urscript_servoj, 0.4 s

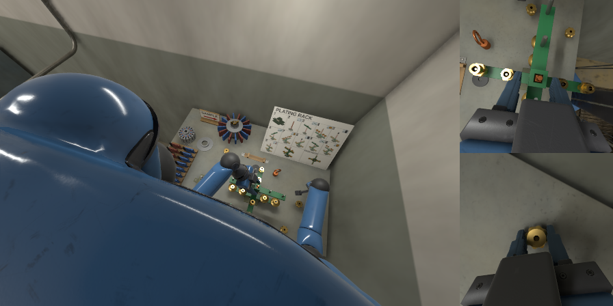R joints -5 8 74 -15 -68 47, 534 -228 862, 27 -22 -94, -62 -79 0, 36. L joints -11 -22 130 30 -91 -59, 323 57 1034, 14 -53 -83, -97 -26 0, 50. Torso joints 844. Base. Camera 84 37 1752, 39 27 -88, 56 -83 0
servoj([-0.0909, 0.1362, 1.2909, -0.2647, -1.1785, 0.8254]) # right
rq_move(157) # right
servoj([-0.1865, -0.3782, 2.2611, 0.5218, -1.5970, -1.0299]) # left
rq_move(120) # left
set_torso([0.844])
set_base([0.000, 0.000, 0.0000])

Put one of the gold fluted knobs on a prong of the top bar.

servoj([-0.1073, 0.0945, 1.4063, -0.2538, -1.2464, 0.7908]) # right
rq_move(189) # right
servoj([-0.1831, -0.3617, 2.3261, 0.5199, -1.6679, -0.9843]) # left
set_base([0.000, 0.000, 0.0002])
